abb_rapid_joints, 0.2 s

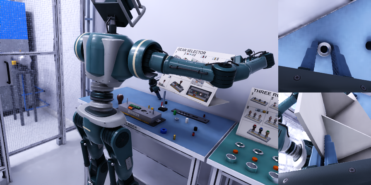R joints 70 80 -57 68 -28 105 -51, 410 -429 376, 4 93 -37, 83 -24 -51, 3. L joints 74 15 -105 49 -86 37 -5, 651 84 18, 36 -31 -88, -63 -78 1, 27. Torso joints 489. Base. Camera -655 -759 540, 74 60 -30, 65 -76 8
T_ROB_R: MoveAbsJ [69.7,80.0,-56.6,67.9,-28.4,104.7,-50.8], vmax, fine, tool0;
T_ROB_R: g_MoveTo 2.8;
T_ROB_L: MoveAbsJ [74.1,15.1,-105.0,49.0,-86.1,37.3,-5.2], vmax, fine, tool0;
T_ROB_L: g_MoveTo 27.4;
Set_torso [488.6];
Set_base [0.0,0.0,0.0];

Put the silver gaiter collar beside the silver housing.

T_ROB_R: MoveAbsJ [69.4,80.0,-56.7,67.8,-27.5,104.6,-51.1], vmax, fine, tool0;
T_ROB_R: g_MoveTo 0.2;
T_ROB_L: g_MoveTo 0.4;
